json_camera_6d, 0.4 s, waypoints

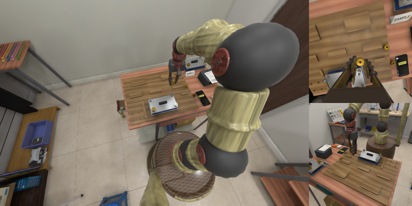R 133 -155 791, 0 47 88, 100 -7 4, 25. Camera 755, 0 -47 -88
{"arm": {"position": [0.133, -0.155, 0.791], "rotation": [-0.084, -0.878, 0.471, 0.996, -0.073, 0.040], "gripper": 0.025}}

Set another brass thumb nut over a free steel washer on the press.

{"arm": {"position": [0.131, -0.130, 0.778], "rotation": [-0.824, -0.500, 0.267, 0.567, -0.726, 0.389], "gripper": 0.018}}
